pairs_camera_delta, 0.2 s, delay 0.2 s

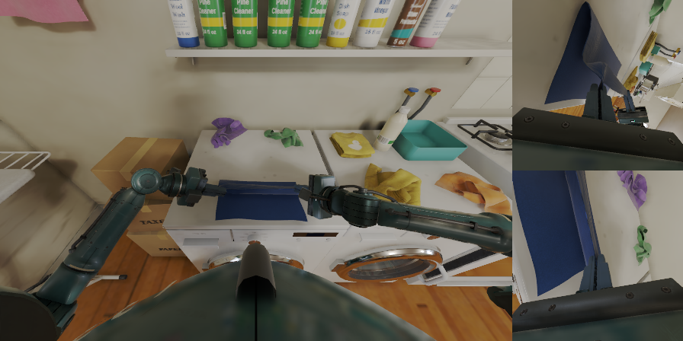R 136 58 544, -38 -10 92, 2 -100 -10, 2. L -111 69 548, 77 21 60, 52 -75 -40, 2. Base. Head 0 45. Camera 1356, 0 -71 -71

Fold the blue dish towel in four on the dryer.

R: position x=+1 y=+34 z=+1 rotation rx=+1.1 ry=+0.2 rz=+0.2 grip=-2 | L: position x=+2 y=+33 z=-4 rotation rx=-0.9 ry=-6.0 rz=+4.9 grip=-2 | base forward=+0 left=+0 turn_left=+0.0
